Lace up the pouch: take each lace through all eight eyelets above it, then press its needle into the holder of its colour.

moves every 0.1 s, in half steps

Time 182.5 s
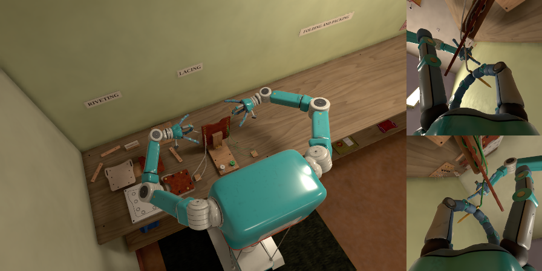C557 R530787472411527463488408463000t500494611i583500618m500507612r416500617e636760451 L471786448588527539465592517000t500506611i586500617m500493611r416500618e425788356

R539436517572478520500r504500503 L462436486565522537500
R536436513570478524500 L466436483566522533500e484470497
R535436509569476528500 L469436480567524531500i498500501r502500501e485472495
R536438502568474529500r500500499 L472438479570524530500i496500502m500505496e488478497
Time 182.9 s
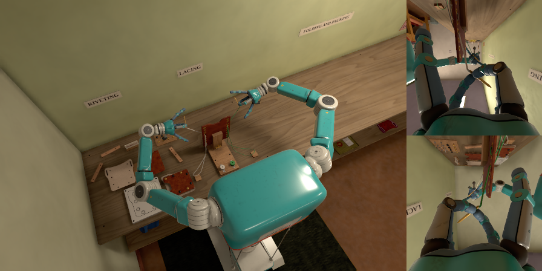C557 R538773475412531463512440421000t500494611i580500620m500507612r420500620e642755450 L463772445587531539450560563000t500506611i586500616m500493611r420500619e422782356

R534440502568476529500 L475440478571524528500
R533438499568476529500 L478438475569524528500i496500502
R533436495569476528500i499500500r501500501 L479436473568524529500i496500502
R536428492569476528500 L479428469568524529500
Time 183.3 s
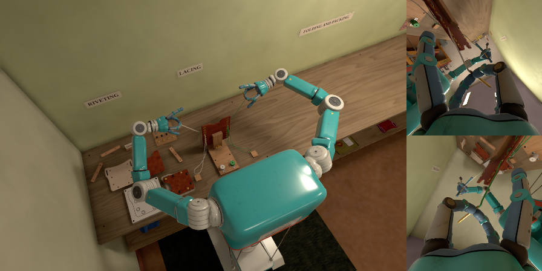C557 R545759475412531463536492407000t500494611i579500620m500507612r419500619e646752448 L458758440587531540456507590000t500506611i581500619m500493611r420500620e420778356

R542416490564476528500e523474488 L476416464564524528500
R549402488549482523500e523462486 L474402458550518520500
R550392485533488519500 L474392454536512511500e484448497
R551388478519492521500 L478388449529508499500e484452491
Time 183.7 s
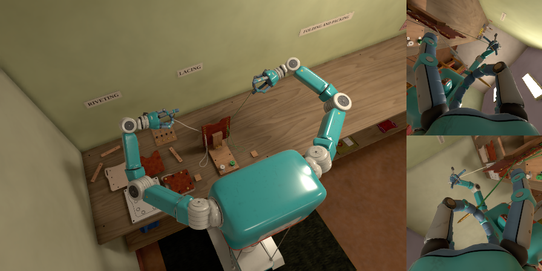C557 R555738473412529463546533418000t500494611i579500620m500507612r421500620e651745445 L453737431587529540471466589000t500506611i580500620m500493611r420500620e417770356

R551386472508496527500 L483388445525504487500e487464490
R553392468499498532500 L488392442523502477500e491482490
R551390468498498536500 L490390443523502473500e494486493
R549392467495498537500 L490390443522502470500e497488497
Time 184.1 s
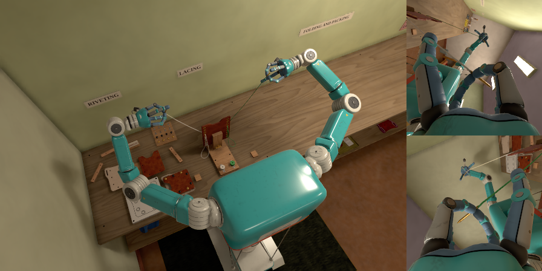C557 R566712467408509461538546420000t500494611i579500620m500507612r421500621e658741440 L450712419590509542467454582000t500506611i579500620m500493611r420500620e415764354

R547390468492498538500 L489390445521500466500e498490499
R545388472489500536500 L487388449521500468500e500482504
R543388475487500536500 L485388454518500469500e500472509
R543386482488500532500 L485384459515500470500e502462512
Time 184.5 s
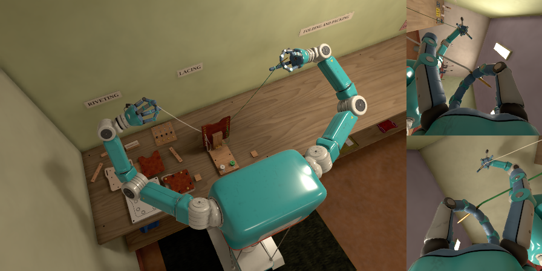C557 R576687461410481462525548416000t500494611i579500620m500507612r421500621e662740437 L446686408589481541456451575000t500506611i579500620m500493611r420500620e415760355

R541384485489500530500 L484384462513500471500e503452514
R539382486489500530500 L483382464512500472500e503444512
R537384485488500528500 L483382464512500472500
R537382485488500528500 L485382465512500472500
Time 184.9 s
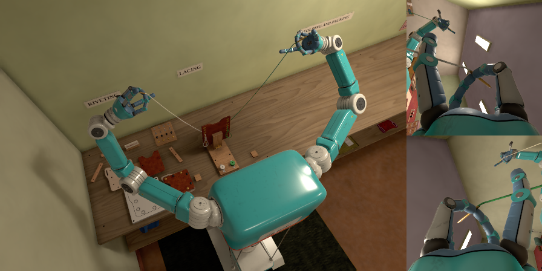C557 R585660459416459464515545412000t500494611i579500620m500507612r421500621e660735438 L442659400583459537446454570000t500506611i579500620m500493611r420500620e416748358

R535382489488500528500 L484382467512500472500
R534382493488500528500 L484382471512498472500e514428508
R532384492488500528500 L483382473512498472500e517424505
R529392493489500526500 L485390474511500474500e522426505
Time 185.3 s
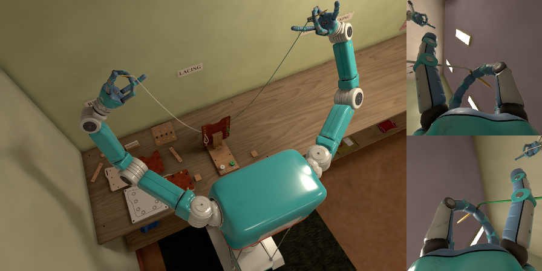C557 R592636458425442468508540409000t500494611i579500620m500507612r421500621e653726440 L439635394574442534438459567000t500506611i579500620m500493611r420500620e419733360

R524408495490502522500 L489408480510500478500
R516434498493502517500 L490434487506500485500
R509460500496500509500 L496460494504500491500
R494490499500500500500 L504488506501500498500
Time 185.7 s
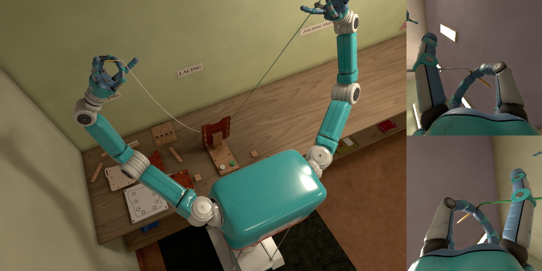C557 R596618457434430473502535406000t500494611i579500620m500507612r421500621e647718440 L436617390566430529433464565000t500506611i579500620m500493611r420500620e424722361

R478512501502500494500 L514510519498498506500
R454530506506500487500 L527530538494498513500
R432544512509500480500 L540546554491500520500
R416558514511500474500 L549560569489502526500
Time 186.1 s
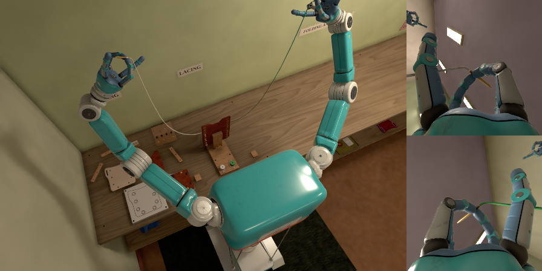C557 R587622459428437470505538408000t500494611i579500620m500507612r421500621e644718441 L441622398571437532436461566000t500506611i579500620m500493611r420500620e425723364

R407568514513500471500 L554568576487500529500e513508521
R407574514513500471500 L554574576487500529500e510510517
R411578514513500471500 L553580573487500529500
R415582515512500472500 L549584569488500528500
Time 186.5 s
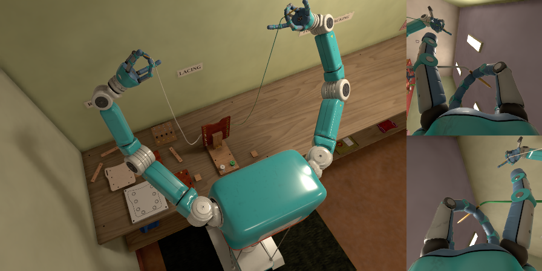C557 R568636462418454465513544411000t500494611i579500620m500507612r421500621e637718444 L452635414581454536444455570000t500506611i579500620m500493611r420500620e428726369

R419588515511500474500 L546588566488502528500
R427594517511500474500 L538596562489502526500
R436600518511500474500 L534602558490500524500e502534516
R446606518512502477500 L524606550493500525500e498536510
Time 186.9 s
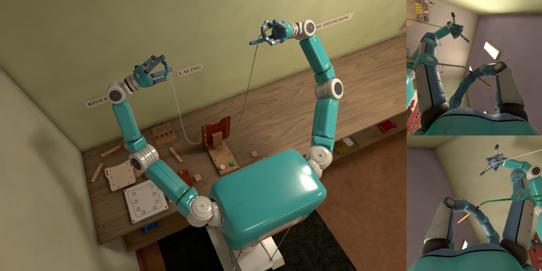C557 R549659467411477462524548416000t500494611i579500620m500507612r421500621e632722448 L462659431589477539454451575000t500506611i579500620m500493611r420500620e429733374

R457610518515502480500 L517610542498500525500e495542507
R466612518523502486500 L512612538506500527500e497546507
R468610519533502490500 L509612534516500529500e499548508
R476592516531502494500 L504592526519500526500e500542504
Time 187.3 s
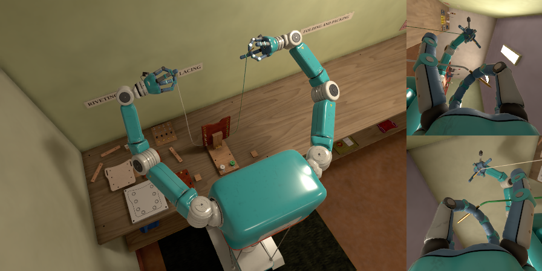C557 R540684471408494461528559425000t500494611i579500620m500507612r421500621e631730450 L464683440592494539465440572000t500506611i579500620m500493611r420500620e428743375

R485570509527500499500 L502570516517500521500e499530502
R491558505524500500500e498514506 L504558511517500516500e506530507
R489556506524500500500e498518504 L507554509517502516500e538544538
R491550507520500500500 L505544509515502515500e578548566
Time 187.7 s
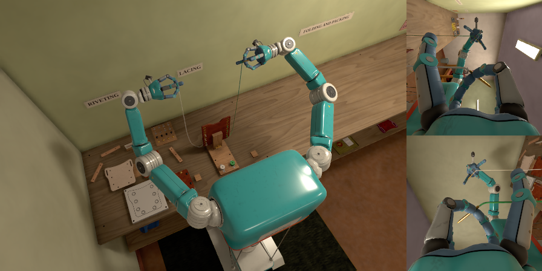C557 R537698473408503461529573438000t500494611i579500620m500507612r421500621e631735451 L465697444592502539475427563000t500506611i579500620m500493611r420500620e432752379

R495542507515500500500 L500532509509500508500e591528572
R497536503514500502500 L500518504e572508551
R494534498516498503500 L501508498e532500521
R494536499515498500500 Le508496506
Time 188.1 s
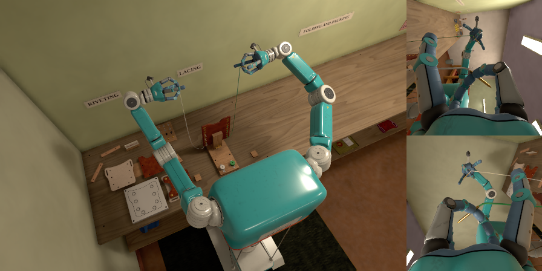C557 R536707475408506461528580447000t500494611i579500620m500507612r421500621e631739452 L465702445592503539478423560000t500506611i579500620m500493611r420500620e446757390

R495536502515500500500
R497532503513500501500
hold
R499504497
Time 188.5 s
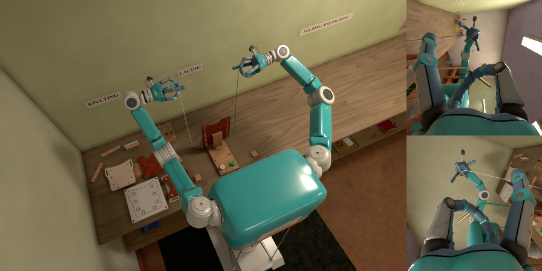C557 R535713476408509461528584454000t500494611i579500620m500507612r421500621e631741453 L465702446592504539478423560000t500506611i579500620m500493611r420500620e446757390

hold
L502500496
hold
R502500496
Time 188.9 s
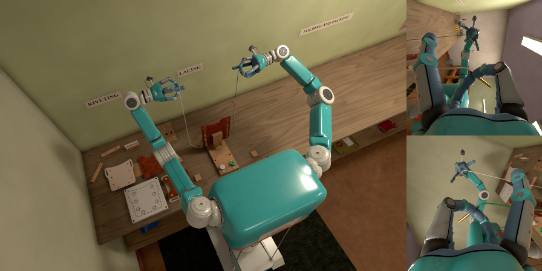C557 R535713476408509461528584454000t500494611i579500620m500507612r421500621e631741453 L465702445592504539478423560000t500506611i579500620m500493611r420500620e446757390

hold
hold
hold
hold
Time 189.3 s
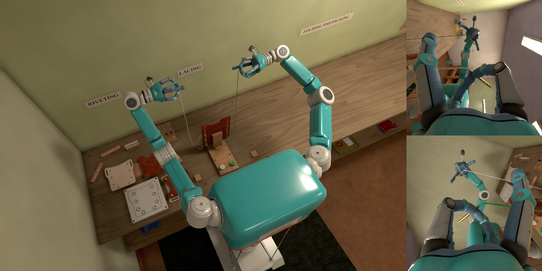C557 R535713476408509461528584454000t500494611i579500620m500507612r421500621e631741453 L465702445592504539478423560000t500506611i579500620m500493611r420500620e446757390

hold
hold
hold
hold
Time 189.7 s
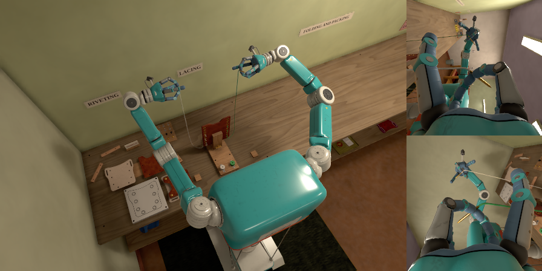C557 R535713476408509461528584454000t500494611i579500620m500507612r421500621e631741453 L465702445592504539478423560000t500506611i579500620m500493611r420500620e446757390

hold
hold
hold
L498498506499492502500
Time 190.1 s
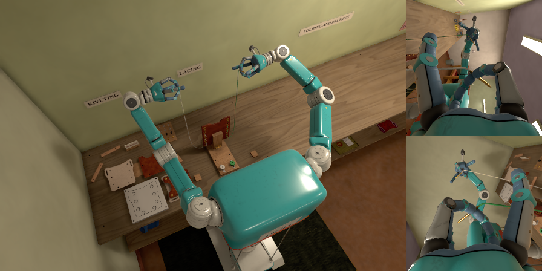C557 R535713476408509461528584454000t500494611i579500620m500507612r421500621e631741453 L465702445592504539478423560000t500506611i579500620m500493611r420500620e446757390

L493496517497484503500
L486494527492474503500
L481492533490466502500
L479490534493464501500
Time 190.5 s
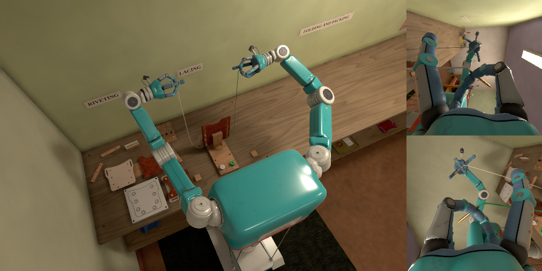C557 R535713476408509461528584454000t500494611i579500620m500507612r421500621e631741453 L462701450585507552470426560000t500506611i579500620m500493611r420500620e444755389

L475490533496464500500
L474490530497464501500
L472490529497466501500
L471488527498466499500
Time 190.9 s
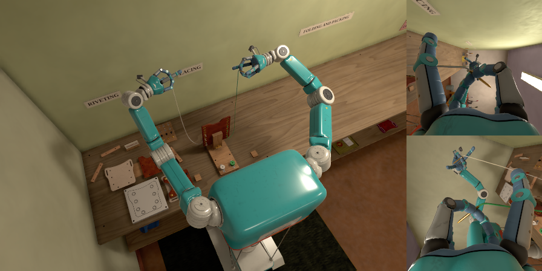C557 R535713476408509461528584454000t500494611i579500620m500507612r421500621e631741453 L455698460566510574454428551000t500506611i579500620m500493611r420500620e443754388

L468488523501466498500
L466486522503464499500
L464484522503462499500t500497499m500506496
L462482518505464498500
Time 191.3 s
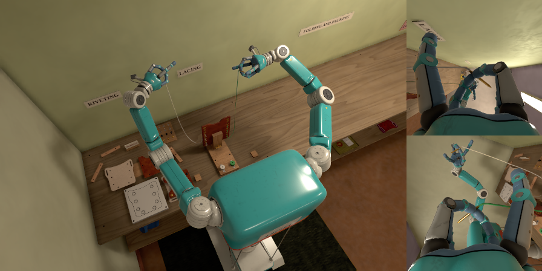C557 R535713476408509461528584454000t500494611i579500620m500507612r421500621e631741453 L447695465544509590441428536000t500506611i579500620m500493611r420500620e441754387

L461482516510464498500
L462482512510466498500
L464478508512466498500e506504502
L465476505514468497500e507502505
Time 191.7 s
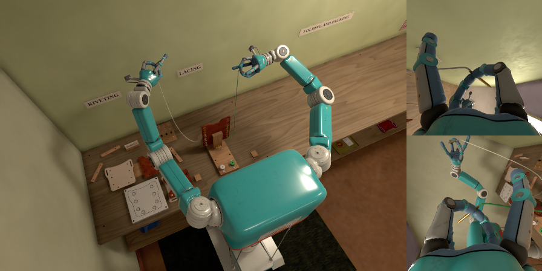C557 R535713476408509461528584454000t500494611i579500620m500507612r421500621e631741453 L438691469522503597434427517000t500506611i579500620m500493611r420500620e441754387

L469476502516470498500e506508502
L468476499518472499500e504508502
L467474495520472498500e507512503
L472472490524474500500
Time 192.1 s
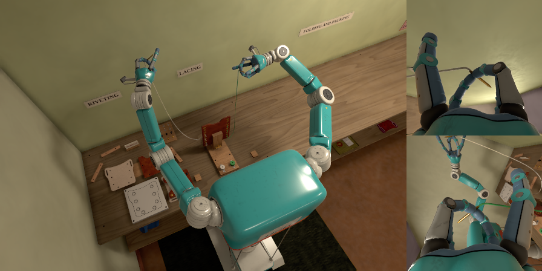C557 R535713476408509461528584454000t500494611i579500620m500507612r421500621e631741453 L429684469497489599432428489000t500506611i579500620m500493611r420500620e442757387

L476472485526474500500
L481472483528478501500
L488474482530484502500
L502478479533492505500
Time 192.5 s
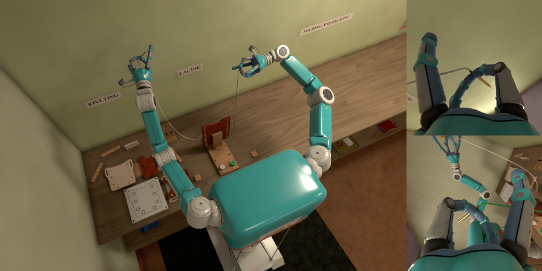C557 R535713476408509461528584454000t500494611i579500620m500507612r421500621e631741453 L424678466481468593436432464000t500506611i579500620m500493611r420500620e444761388

L517482477534500508500
L528490475533506510500
L537498475532514512500
L542510474528520512500e490540483
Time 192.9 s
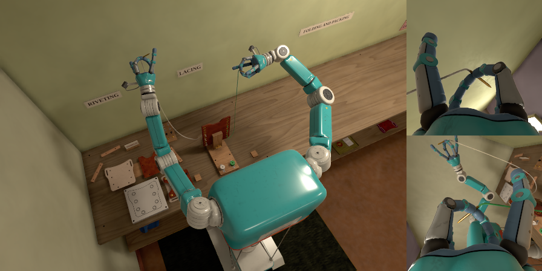C557 R535713476408509461528584454000t500494611i579500620m500507612r421500621e631741453 L430675461488445583439438451000t500506611i579500620m500493611r420500620e445770386

L542520473523522512500e481540474
L544528473520524513500e463536460
L543534471516528513500e443526445
L541544470510532513500e418506423
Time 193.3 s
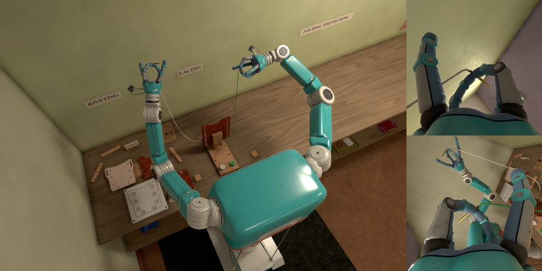C557 R535713476408509461528584454000t500494611i579500620m500507612r421500621e631741453 L440680455508433574436439452000t500506611i579500620m500493611r420500620e438778378

L542550468506532511500e395476400
L538558467504534511500e388438382
L534564467500534509500e403412382
L527562464497534507500e431410398
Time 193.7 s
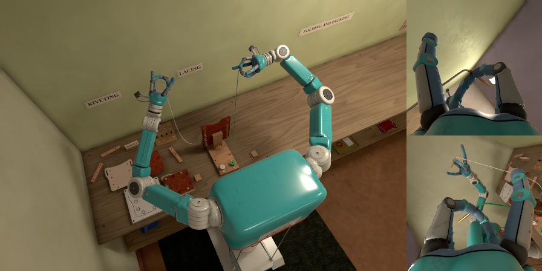C557 R535713476408509461528584454000t500494611i579500620m500507612r421500621e631741453 L448690449529432568432436465000t500506611i579500620m500493611r420500620e416768355

L523560462493532506500e457428423
L523562462492532508500
L522560464490532509500
L520552478488528517500
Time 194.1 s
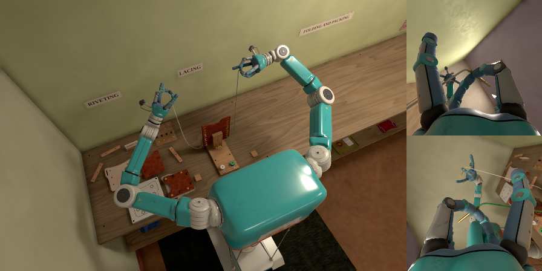C557 R535713476408509461528584454000t500494611i579500620m500507612r421500621e631741453 L455704441550438561429430488000t500506611i579500620m500493611r420500620e410756341

L519544497489522526500
L517540507489518530500
L513538510489516530500
L512536507490514528500
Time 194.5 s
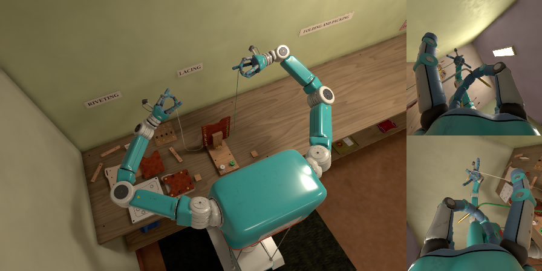C557 R535713476408509461528584454000t500494611i579500620m500507612r421500621e631741453 L458714442570456556445417504000t500506611i579500620m500493611r420500620e410746341

L514536508488514528500
L516538509487516529500
L518540510488518532500
L518538510489516530500
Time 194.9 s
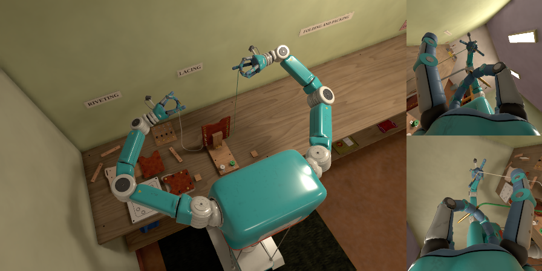C557 R535713476408509461528584454000t500494611i579500620m500507612r421500621e631741453 L462723444584479550466408518000t500506611i579500620m500493611r420500620e412739345

L516536509490516528500
L513532506489514526500
L511526505491510520500
L509518504495508515500
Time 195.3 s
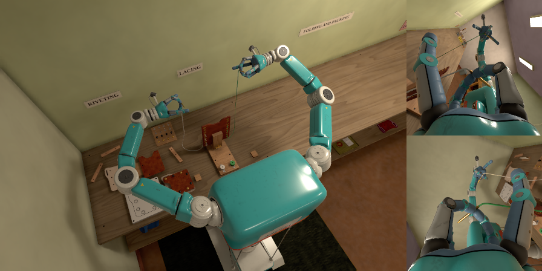C557 R535713476408509461528584454000t500494611i579500620m500507612r421500621e631741452 L465730446591499542486405528000t500506611i579500620m500493611r420500620e414735351

L508512501498506510500
L504508500498502506500e505490504
Le503490499
hold
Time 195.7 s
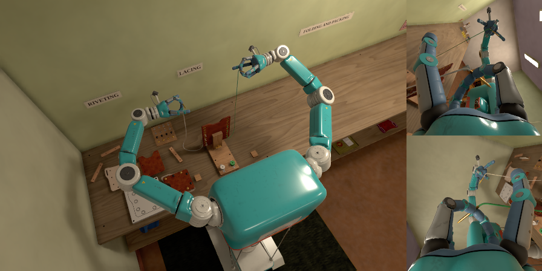C557 R535713476408509461528584454000t500494611i579500620m500507612r421500621e631741453 L466732447592504540491405530000t500506611i579500620m500493611r420500620e416733353

hold
hold
Lt500497497
hold
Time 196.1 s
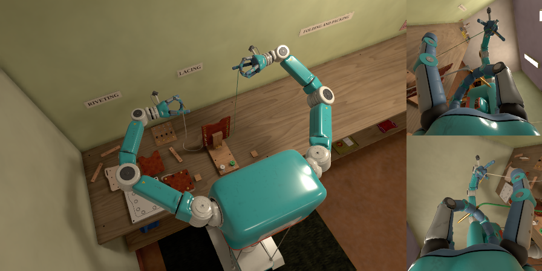C557 R535713476408509461528584454000t500494611i579500620m500507612r421500621e631741453 L466732447592504540491405530000t500506611i579500620m500493611r420500620e416733353

L502500496
hold
hold
L501500498
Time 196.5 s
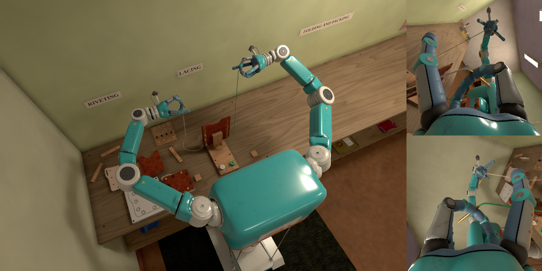C557 R535713476408509461528584454000t500494611i579500620m500507612r421500621e631741453 L466732446592504540491405530000t500506611i579500620m500493611r420500620e416733353

hold
hold
hold
hold
R501514498504500502500 L501510498501500503500
